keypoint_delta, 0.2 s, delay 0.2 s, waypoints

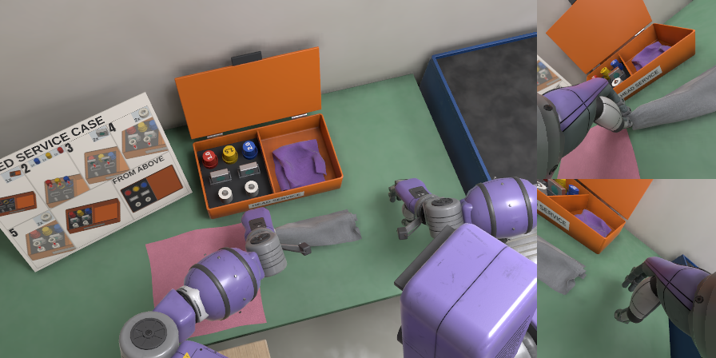R 282 1240 481, 0 100 0, -25 0 97, 46, tips 15 16 124, 23 77 126, 6 77 125, -10 40 66. L -43 1245 420, 0 100 1, 25 1 -97, 0, tips 14 -41 124, 22 -49 125, 5 -46 124, -12 -47 122. Base. Camera 1300, -2 91 41, 100 3 0

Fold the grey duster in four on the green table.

R500500500t500500500i500500500m500500500r500500500 L518449498501500501501500501t503483494i499512495m500503499r500500500 B500500500
